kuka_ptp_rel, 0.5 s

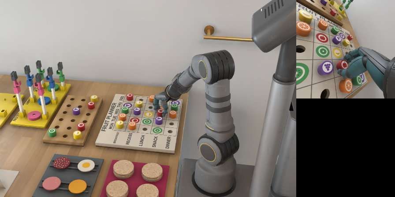R joints 37 4 -24 132 54 14 -65, 284 -322 40, 0 0 -100, 71 -71 0, 23, tips 13 22 104, 20 58 105, 5 57 105. Torso joints 506. Base. Camera 119 970 984, 14 -82 -56, -99 -16 -1

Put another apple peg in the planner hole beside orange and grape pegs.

PTP_REL {A1 -0.02, A2 0.18, A3 0.13, A4 -0.03, A5 0.55, A6 -0.12, A7 -0.41}
GRIP(28.8)
SET_thumb({thumb_x -0.7, thumb_y -16.0, thumb_z 3.7})
SET_index({index_x 1.3, index_y 10.6, index_z 1.7})
SET_middle({middle_x 0.0, middle_y 8.0, middle_z 1.9})
